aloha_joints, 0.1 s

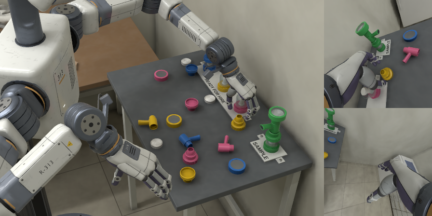R joints 114 88 -82 135 86 -86 47, 401 -331 318, 0 0 -100, 100 0 0, 96, tips 15 -12 123, 21 106 124, 4 106 125, -13 107 122, -28 104 102. L joints 85 51 -102 89 77 -39 16, 634 236 72, -1 0 -100, -88 48 1, 57, tips 15 -11 124, 24 -82 126, 6 -82 125, -10 -40 66, -22 -39 60. Torso joints 737. Base. Camera 561 -1046 1186, -11 74 -66, 99 14 -1
[1.487, 0.890, -1.776, 1.557, 1.345, -0.677, 0.284, 0.59, 0.015, -0.011, 0.124, 0.024, -0.082, 0.126, 0.006, -0.082, 0.125, -0.010, -0.040, 0.066, -0.022, -0.039, 0.060, 1.982, 1.542, -1.438, 2.358, 1.494, -1.505, 0.819, 1.00, 0.015, -0.012, 0.123, 0.021, 0.106, 0.124, 0.004, 0.106, 0.125, -0.013, 0.107, 0.122, -0.028, 0.104, 0.102, 0.737, 0.000, 0.000, 0.000]

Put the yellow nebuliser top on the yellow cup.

[1.471, 0.885, -1.770, 1.549, 1.334, -0.668, 0.287, 0.59, 0.015, -0.010, 0.124, 0.024, -0.082, 0.126, 0.006, -0.082, 0.125, -0.010, -0.040, 0.066, -0.021, -0.039, 0.060, 1.982, 1.543, -1.438, 2.357, 1.494, -1.504, 0.817, 1.00, 0.015, -0.012, 0.123, 0.021, 0.106, 0.124, 0.004, 0.106, 0.125, -0.013, 0.107, 0.122, -0.028, 0.104, 0.102, 0.737, 0.000, 0.000, 0.000]
